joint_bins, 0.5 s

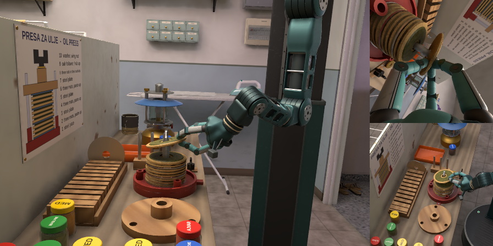R joints 30 -7 115 -32 -94 62, 269 -330 142, -15 -95 -27, -4 -27 96, 4, tips 0 -16 152, 6 4 150, -7 4 150. Torso joints 739. Base. Camera 1172 -85 374, -95 -25 -20, -26 96 4

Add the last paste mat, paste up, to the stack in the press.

147 135 126 161 115 112 16 128 111 136 136 138 133 122 136 132 128 128 128 128
